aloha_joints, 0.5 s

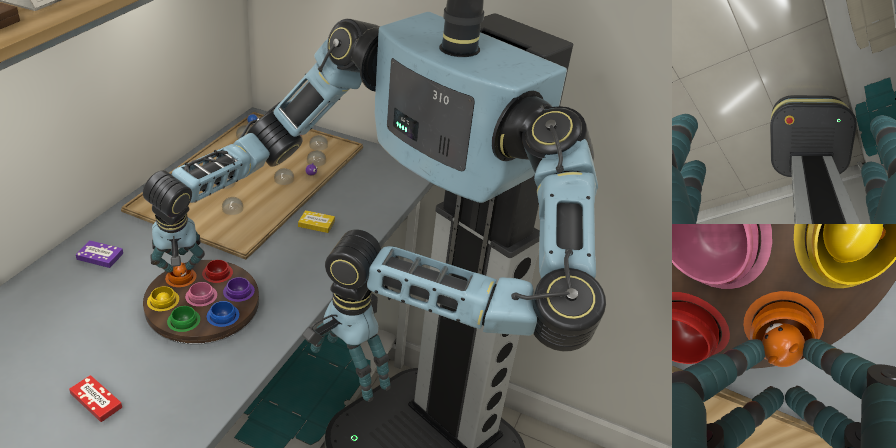R joints 22 29 -21 87 20 -112 41, 452 -344 62, -15 -28 -95, 89 -46 0, 23, tips 18 -19 131, 19 20 131, -19 8 128, -19 -8 128. L joints 56 45 -72 113 -114 93 -26, 411 151 135, 0 0 -100, 0 -100 0, 112, tips 19 66 131, 19 -66 131, -19 -66 131, -19 66 131. Torso joints 777. Base. Camera 986 787 1051, -52 -61 -59, -77 64 2
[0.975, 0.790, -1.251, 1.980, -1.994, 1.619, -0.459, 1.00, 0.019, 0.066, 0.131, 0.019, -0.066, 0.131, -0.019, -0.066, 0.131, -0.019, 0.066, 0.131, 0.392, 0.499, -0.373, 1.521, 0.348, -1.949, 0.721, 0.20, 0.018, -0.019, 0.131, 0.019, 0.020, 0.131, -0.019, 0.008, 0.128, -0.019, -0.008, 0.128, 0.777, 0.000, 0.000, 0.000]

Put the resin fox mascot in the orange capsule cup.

[0.975, 0.791, -1.251, 1.981, -1.993, 1.619, -0.459, 1.00, 0.019, 0.066, 0.131, 0.019, -0.066, 0.131, -0.019, -0.066, 0.131, -0.019, 0.066, 0.131, 0.444, 0.473, -0.443, 1.464, 0.288, -1.992, 0.737, 0.07, 0.018, -0.014, 0.129, 0.019, 0.011, 0.128, -0.019, 0.008, 0.128, -0.019, -0.008, 0.128, 0.777, 0.000, 0.000, 0.000]
